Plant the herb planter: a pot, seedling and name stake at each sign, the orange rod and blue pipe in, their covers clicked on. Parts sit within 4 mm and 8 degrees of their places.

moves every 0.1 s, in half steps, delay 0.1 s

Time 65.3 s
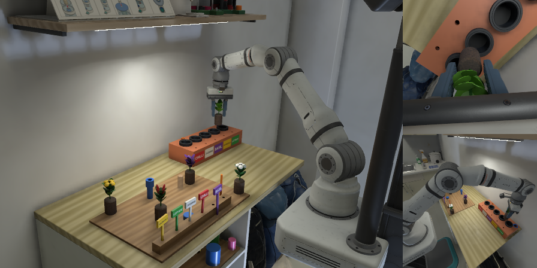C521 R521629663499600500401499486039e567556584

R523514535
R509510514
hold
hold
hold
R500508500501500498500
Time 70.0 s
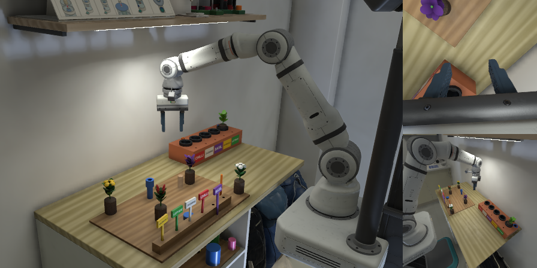C521 R469620573500600501401500486054e551537537

R444510401
R442510400
R442510400
R444510401
R444510401
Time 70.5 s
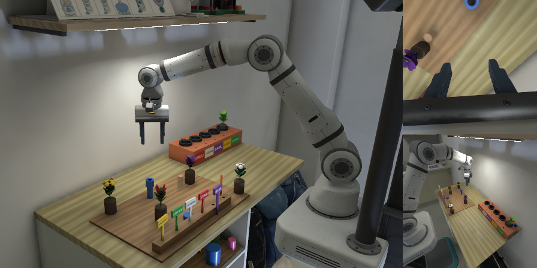C521 R455623547500600500401500486054e541542528

R444512401
R444514401
R442514400
R443516403
R448518409
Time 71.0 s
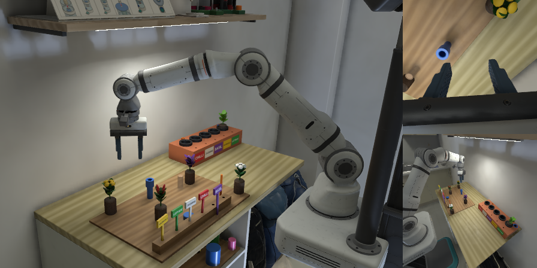C521 R440626520500600500401500486054e530552517

R456520421
R469520443
R480520464
R491512486
hold
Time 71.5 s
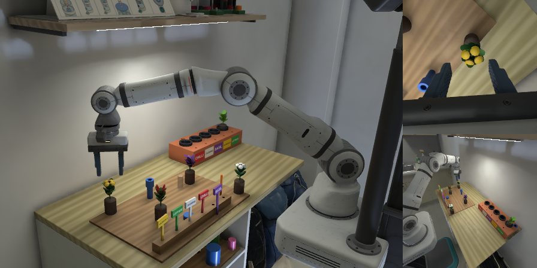C521 R431631505500600500401500486054e523561511

hold
hold
hold
R500514500497500501497
R500534500
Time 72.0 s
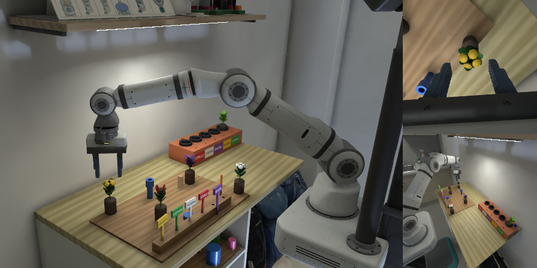C521 R431632505499600499401499486054e523562511

R499558502
R500574500500500500497
R500574500
R500562500500500500497
R502544501
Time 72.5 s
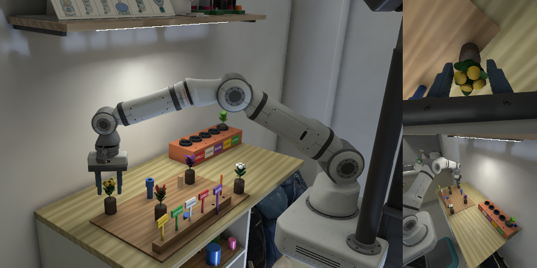C521 R431649505499600499401499486045e520566511

R502528501499500502497
R502514501
R500504500500500500497
hold
hold
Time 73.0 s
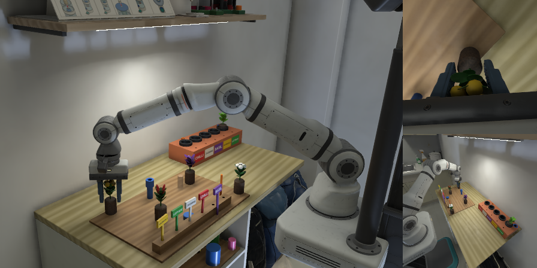C521 R431653505499600499401499486040e520567511

hold
R503488503
R506476511
R517466528
R526464549
R539464571
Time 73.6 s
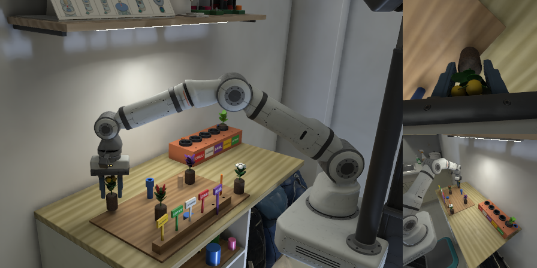C521 R433648509499600499401499486040e523562514

R548466585
R554470594
R555476596
R554480598
R554480598
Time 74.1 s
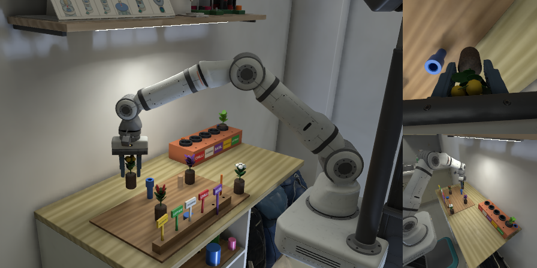C521 R446641532499600498401498486039e534549525

R556480599
R555482596
R555484596
R554484598
R556484599
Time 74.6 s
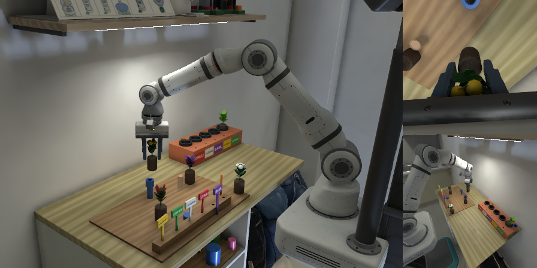C521 R460636557499600498401498486040e543542536

R556486599
R555486596
R555488596
R554486598
R556486599
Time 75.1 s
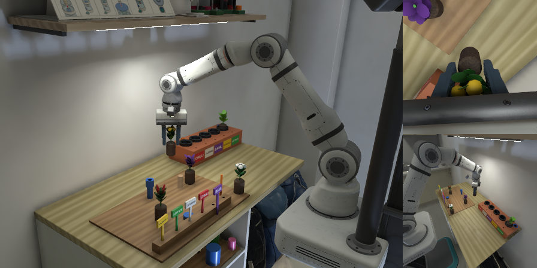C521 R473633581499600499401498486040e550539544

R554488598
R555488596
R554488598
R556488599
R556492599
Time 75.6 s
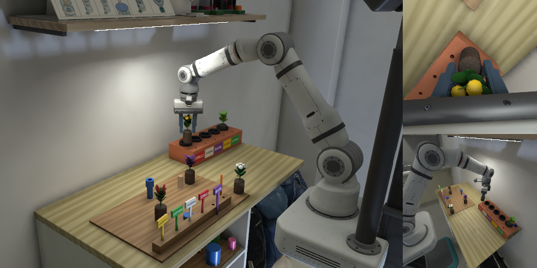C521 R488629609499600499401499486040e558540557

R554492598
R554492598501500498500
R554494598
R556498599
R555500596
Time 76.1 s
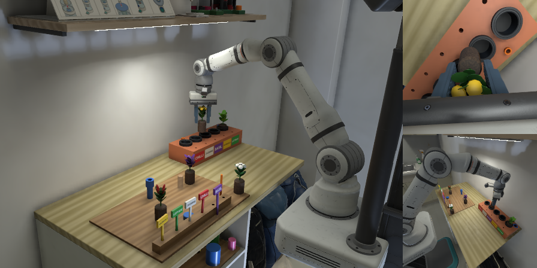C521 R501628632499600499401499486040e561544567

R549506588
R544512575
R531516553
R518518531
R506512511
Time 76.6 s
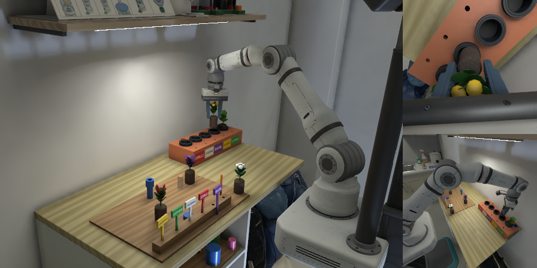C521 R513630653499600499401499486039e564552579

R501504503
hold
hold
hold
R500508500502500501500
R500518500
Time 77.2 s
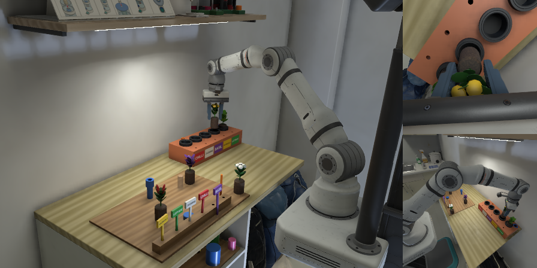C521 R514632655499600499401499486040e564553580

R500522500
R499522502
R500528500
R500536500
R501538498
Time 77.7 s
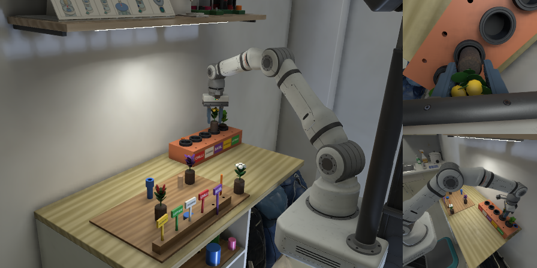C521 R514638655499600500401499486040e563555581

R500532500500500500511
R501520498
hold
R500500500
hold
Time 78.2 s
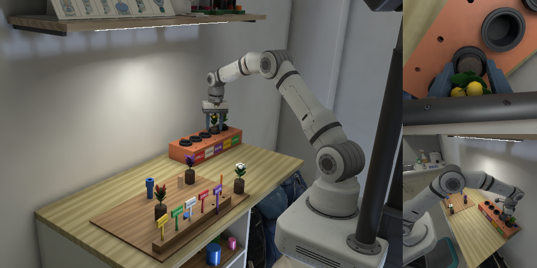C521 R514644655499600500401499486051e563556582

hold
hold
R502480501
R500458500
R500432500
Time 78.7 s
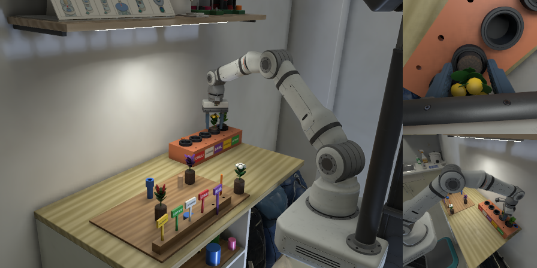C521 R514640655499600500401499486051e563555582

R501420498
R498428493
R497444486
R491458469
R487466450500500500504
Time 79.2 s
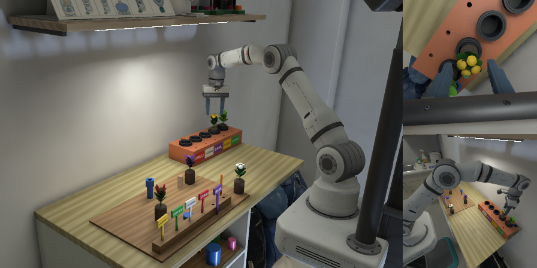C521 R513624652499600500401499486051e565550577

R481474426
R479480410
R475488398
R475494394
R474500391
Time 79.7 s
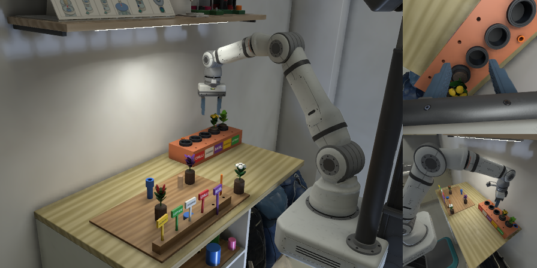C521 R507620629499600500401499486055e567537562

R473504393
R473508393
R475510394
R475510394
R475510394
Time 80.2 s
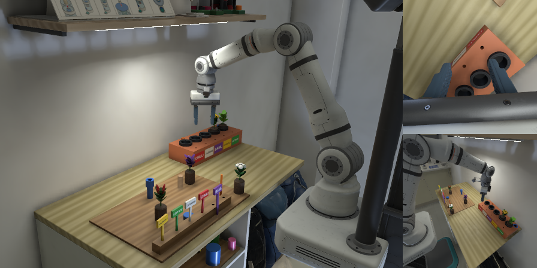C521 R500622601499600500401499486055e568530547

R473512393
R473514393
R474516396
R476518396
R477522405
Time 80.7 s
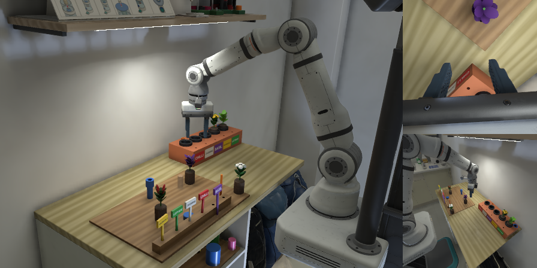C521 R494626573499600500401499486055e568527535

R481524417
R486522443
R492520467
R497512486
R498504495
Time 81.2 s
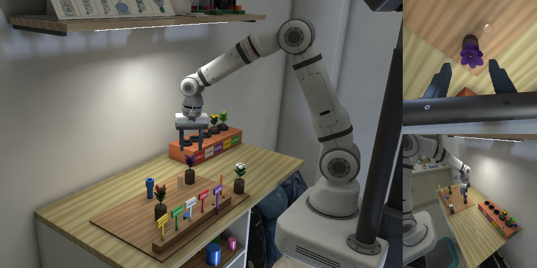C521 R490631560499600500401499486055e566527531

hold
R500500500
R500504500500500500497
R502516501500500500496
R499532502
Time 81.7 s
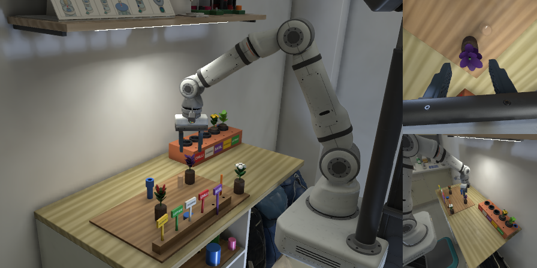C521 R490632559499600500401499486055e565527531

R499556502
R500572500500500500497
R503574499
R500562500502500501497
R500546500
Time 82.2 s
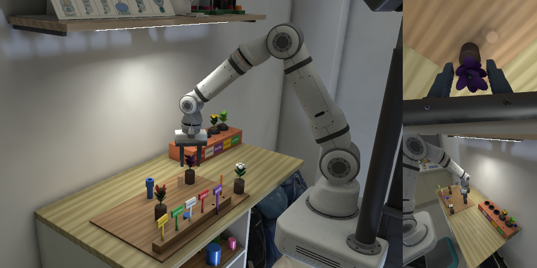C521 R490649560499600500401499486045e557532534

R500530500500500500497
R503514499
R502504501499500502497
hold
hold
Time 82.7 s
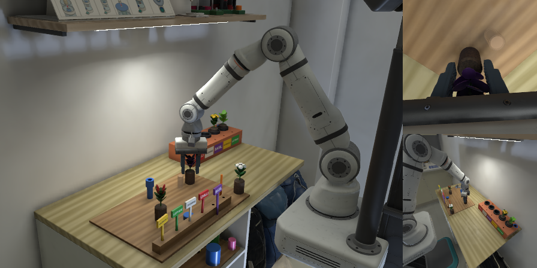C521 R490653560499600500401499486040e555533535

hold
R501484503
R502466507
R504454523
R506450541
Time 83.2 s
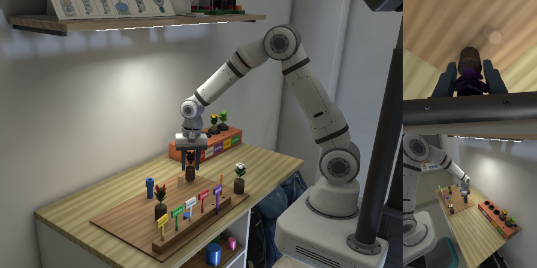C521 R491648562499600500401499486039e558531535

R511450566
R513452587
R517458601
R517464605501500498500
R518470608
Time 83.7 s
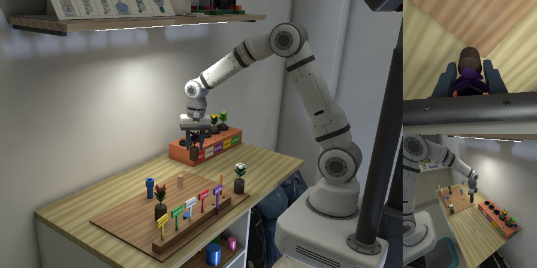C521 R494636584499600500401499486039e563531543

R517472610
R517476610
R517478610
R519482610
R519484610
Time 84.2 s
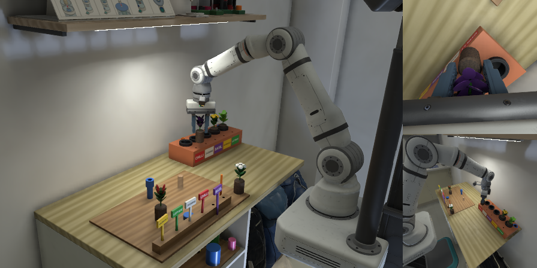C521 R499630613499600500401499486039e563536556

R519488610
R518492608
R515500594
R513508576
R508516550
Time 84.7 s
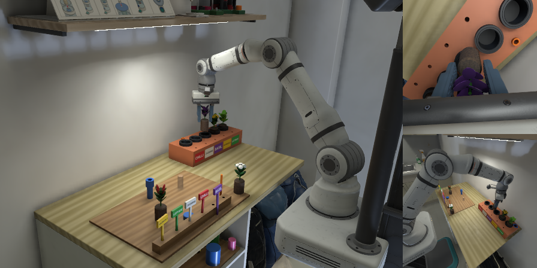C521 R503629638499600500401499486039e561546570

R504520527
R501516509
hold
hold
hold
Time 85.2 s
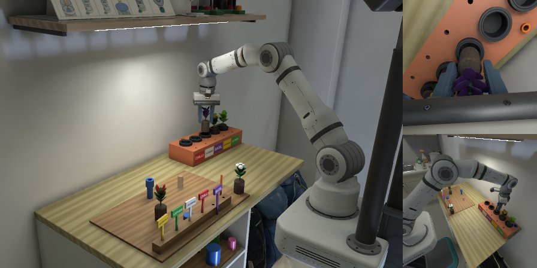C521 R504632642499600500401499486039e561549573

R500508500
R500518500
R502522501
R500522500
R500528500
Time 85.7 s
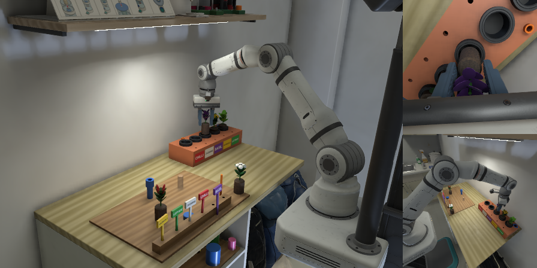C521 R504636642499600500401499486039e560550574

R501536498
R500538500
R500532500500500500512
R500520500
hold
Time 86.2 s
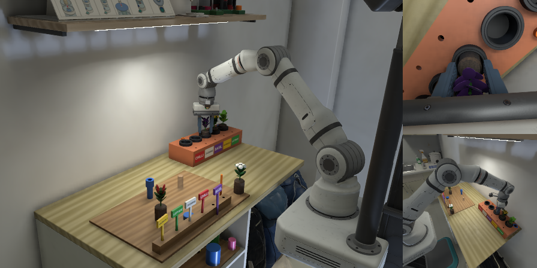C521 R504644642499600500401499486042e559552575

hold
hold
hold
hold
R503478499
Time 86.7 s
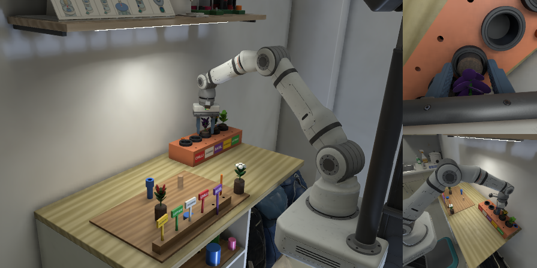C521 R504644642499600500401499486051e559553575

R500456500
R500432500
R501422498
R503428493
R507446483
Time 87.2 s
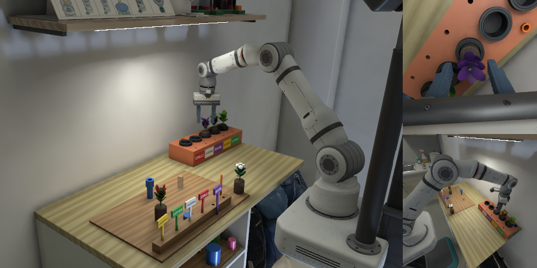C521 R504628641499600500401499486051e561548572

R509460465
R517468446501500498504
R524474421
R529480404500500500500
R532488395
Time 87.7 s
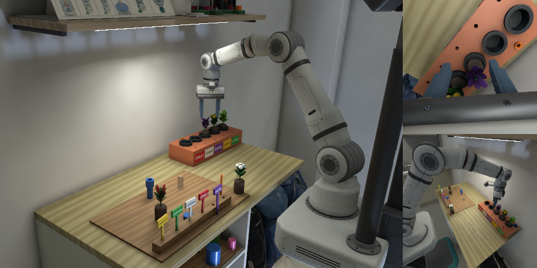C521 R509620626500600501401500486055e568535559

R533494393
R535502393
R533504393
R533506393
R533508393
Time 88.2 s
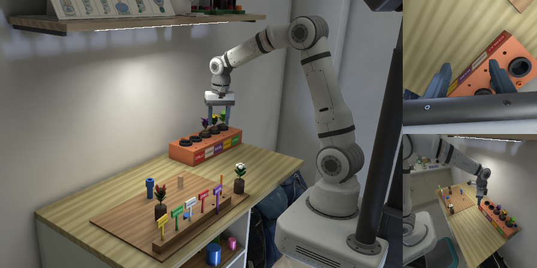C521 R518621597499600501401500486055e580524540

R533510393
R533512393
R533512393
R535514393
R535516393
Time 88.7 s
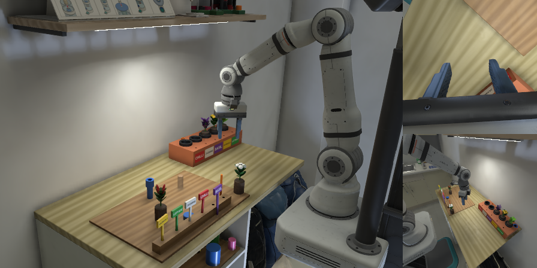C521 R526625569500600501401500486055e592518525

R532518396497500501500
R529520404
R526522418
R519522441
R509520465
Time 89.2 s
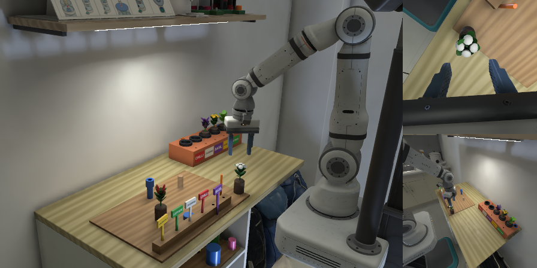C521 R534630547499600500401499486055e602517517

R504512484
hold
R500500500
hold
hold
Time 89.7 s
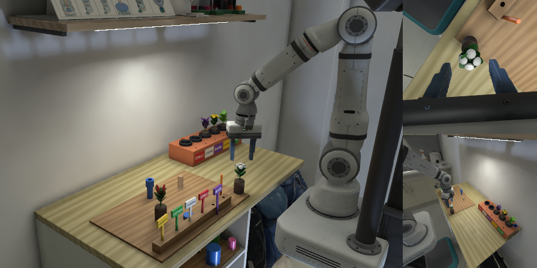C521 R534632545499600500401499486055e602517517

hold
R500514500500500500497
R499534502
R499558502
R500574500500500500497
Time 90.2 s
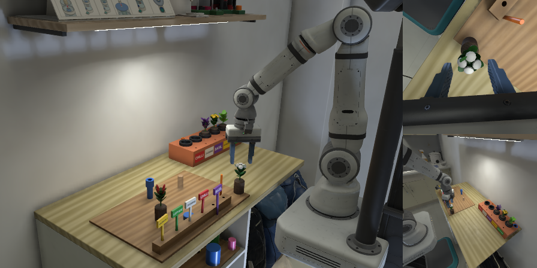C521 R534636545499600500401499486052e600517518

R500572500
R500562500500500500497
R503544499
R503530499502500501497
R500514500
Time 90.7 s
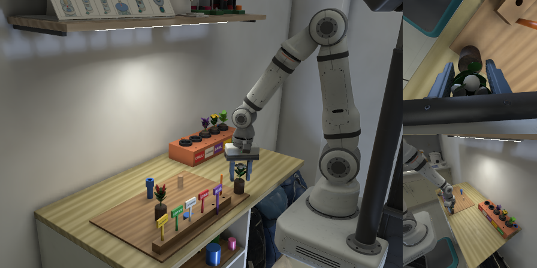C521 R534652545500600500401500486043e586519524

R500504500500500500497
R500500500
hold
hold
R496488505
R492474514
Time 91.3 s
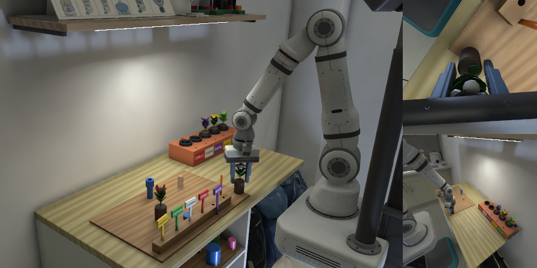C521 R534653545499600500401499486040e585519524

R484466537
R473464558
R461464579
R455466594
R452468601
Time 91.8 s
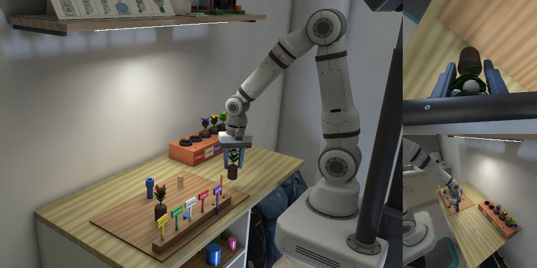C521 R526644561499600500401499486040e584520529

R452470601
R450472601
R452474601
R451476603
R451478603502500501500
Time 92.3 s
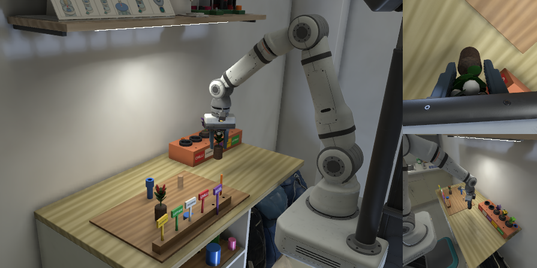C521 R513636588500600500401500486040e574526541

R449478603
R449480603
R451482603
R452484601
R455488594
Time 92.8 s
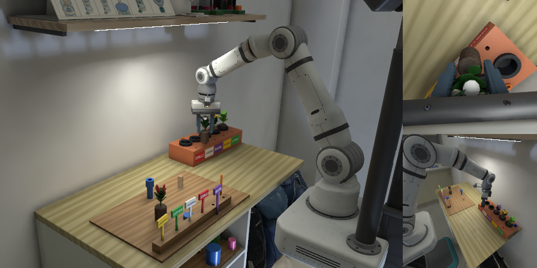C521 R500631615499600500401499486040e563537557

R459494583
R472504562
R483510538
R492508516
hold
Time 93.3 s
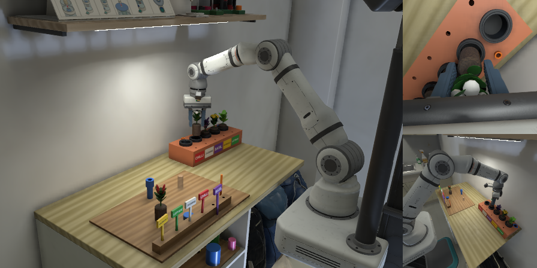C521 R494631629499600500401499486040e557546566

R500498500502500501500
hold
R501500498
R500510500
R500518500
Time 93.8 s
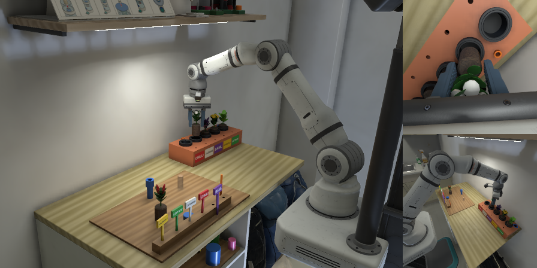C521 R494632629499600501401499486040e557546566

R502522501
R502520501
R500528500
R500536500
R500538500
